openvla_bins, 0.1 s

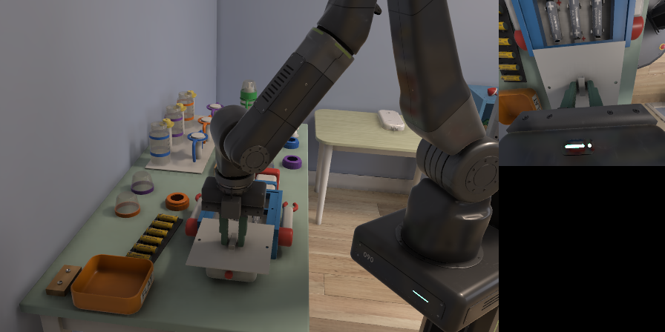R -31 138 828, -4 87 49, 99 9 -9, 21. Base. Camera 585, 4 -89 -45

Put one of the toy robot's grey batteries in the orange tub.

129 116 125 128 128 128 77 128 128 128
